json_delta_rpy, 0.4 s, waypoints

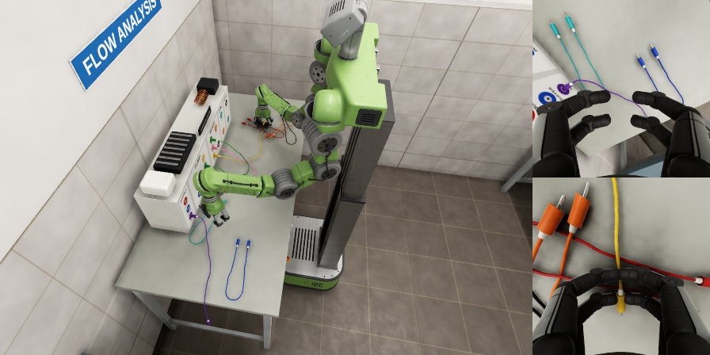R 403 -446 3, 0 0 -100, 100 -2 0, 0, tips 19 -6 130, 18 4 130, -18 10 129, -18 -12 129. L 453 361 200, 0 0 -100, -83 56 0, 26, tips 18 21 130, 18 -21 131, -18 -22 131, -18 21 130. Base. Camera 136 975 1284, 11 -62 -78, -98 -17 0

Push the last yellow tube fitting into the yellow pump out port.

{"right": {"position": {"x": 4.3, "y": 14.6, "z": 70.0}, "rotation": {"roll": 0.0, "pitch": 0.0, "yaw": 6.3}, "thumb": {"thumb_x": -0.5, "thumb_y": 25.4, "thumb_z": -23.1}, "index": {"index_x": 0.0, "index_y": -35.6, "index_z": -39.5}, "middle": {"middle_x": 0.0, "middle_y": -35.1, "middle_z": -34.5}, "ring": {"ring_x": 0.0, "ring_y": 35.4, "ring_z": -33.5}}, "left": {"rotation": {"roll": 0.0, "pitch": 0.0, "yaw": -0.1}, "thumb": {"thumb_x": 0.0, "thumb_y": -0.1, "thumb_z": 0.0}, "index": {"index_x": 0.0, "index_y": -0.4, "index_z": -0.4}, "middle": {"middle_x": 0.0, "middle_y": -0.1, "middle_z": 0.4}, "ring": {"ring_x": 0.0, "ring_y": 0.1, "ring_z": 0.2}}}
